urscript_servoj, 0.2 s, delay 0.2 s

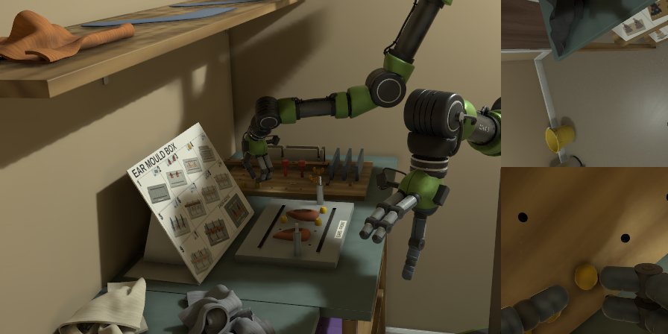R joints 18 20 67 -35 -67 -116, 579 -444 40, -1 0 -100, -28 96 0, 22, tips 0 -20 130, 12 19 131, -12 19 131. L joints 25 29 82 0 -105 0, 683 497 234, 66 30 -69, -63 -29 -72, 126, tips 0 75 145, 12 -74 147, -12 -74 147. Torso joints 718. Base. Camera 1176 1286 690, -30 -90 -31, -94 33 -5
servoj([0.3158, 0.3439, 1.1763, -0.6161, -1.1625, -2.0202]) # right
rq_move(211) # right
set_thumb([0.000, -0.020, 0.130]) # right
set_index([0.012, 0.019, 0.131]) # right
set_middle([-0.012, 0.019, 0.131]) # right
servoj([0.4310, 0.5065, 1.4393, 0.0009, -1.8335, 0.0032]) # left
rq_move(0) # left
set_thumb([0.000, 0.075, 0.145]) # left
set_index([0.012, -0.074, 0.147]) # left
set_middle([-0.012, -0.074, 0.147]) # left
set_torso([0.718])
set_base([0.000, 0.000, 0.0000])

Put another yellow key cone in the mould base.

servoj([0.3155, 0.3423, 1.1658, -0.6239, -1.1466, -2.0053]) # right
set_thumb([0.000, -0.020, 0.129]) # right
set_index([0.012, 0.018, 0.131]) # right
set_base([0.000, 0.000, -0.0001])
